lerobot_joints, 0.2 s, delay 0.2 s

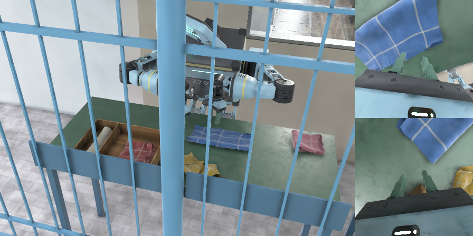R joints 129 25 -89 102 97 -92 -64, 481 -69 77, 0 0 -100, 62 79 0, 43. L joints 131 31 -91 125 96 -89 56, 390 86 71, 6 0 -100, -62 -78 -3, 43. Torso joints 340. Base. Camera 1933 330 1170, -79 -22 -58, -27 96 0
{"right_j1.pos": 128.6, "right_j2.pos": 24.5, "right_j3.pos": -89.3, "right_j4.pos": 102.3, "right_j5.pos": 97.0, "right_j6.pos": -92.1, "right_j7.pos": -64.0, "right_grip.pos": 39, "left_j1.pos": 131.0, "left_j2.pos": 30.6, "left_j3.pos": -90.5, "left_j4.pos": 125.4, "left_j5.pos": 95.7, "left_j6.pos": -88.8, "left_j7.pos": 56.2, "left_grip.pos": 39, "t1.pos": 340.0, "forward.pos": 0.0, "left.pos": 0.0, "turn_left.pos": 0.0}

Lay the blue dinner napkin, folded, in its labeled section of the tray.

{"right_j1.pos": 127.3, "right_j2.pos": 19.9, "right_j3.pos": -88.9, "right_j4.pos": 96.1, "right_j5.pos": 96.4, "right_j6.pos": -91.7, "right_j7.pos": -81.5, "right_grip.pos": 42, "left_j1.pos": 131.6, "left_j2.pos": 25.1, "left_j3.pos": -91.7, "left_j4.pos": 122.7, "left_j5.pos": 94.6, "left_j6.pos": -87.9, "left_j7.pos": 74.8, "left_grip.pos": 39, "t1.pos": 341.1, "forward.pos": 0.0, "left.pos": 0.2, "turn_left.pos": 0.0}
